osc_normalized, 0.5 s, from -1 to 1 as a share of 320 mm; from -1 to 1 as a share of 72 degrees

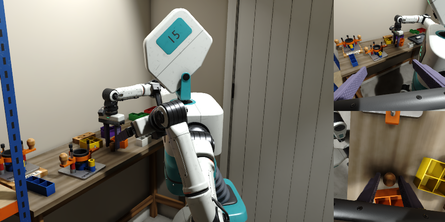R 375 -334 871, 0 0 -100, 81 -59 0, 50. L 236 232 1148, 32 -83 -46, -89 -43 16, 128. Base. Camera 234 1264 1515, -8 -96 -28, -100 8 0

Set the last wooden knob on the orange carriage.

[0.000, 0.000, 0.016, 0.000, 0.000, 0.000, 0.99, 0.000, 0.000, 0.000, 0.000, 0.000, 0.000, -1.00, 0.000, 0.000, 0.000]
